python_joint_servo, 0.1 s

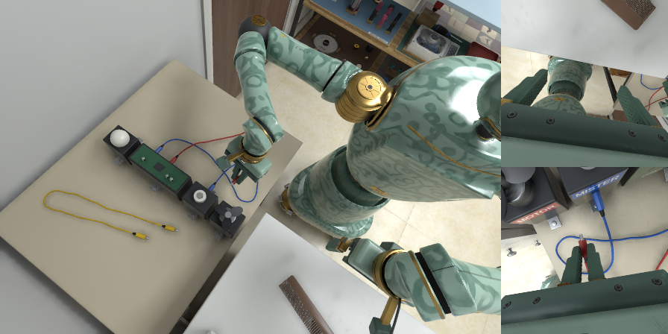R joints 96 98 -74 135 114 -101 83, 408 -421 73, 25 -8 -96, -25 -97 1, 10. L joints 126 -16 -74 47 164 -147 123, 502 -111 242, -14 -1 -99, -12 -99 2, 110. Torso joints 170. Base. Camera 648 -339 775, -37 -9 -92, -48 87 11
right.servo_j([1.683, 1.717, -1.290, 2.359, 1.988, -1.766, 1.455])
right.gripper.move(0.010)
left.servo_j([2.194, -0.282, -1.286, 0.824, 2.862, -2.574, 2.143])
left.gripper.move(0.110)
torso.move(0.170)
base.move(0.000, 0.000, 0.000)

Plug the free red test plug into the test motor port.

right.servo_j([1.644, 1.588, -1.293, 2.380, 1.923, -1.748, 1.498])
right.gripper.move(0.000)
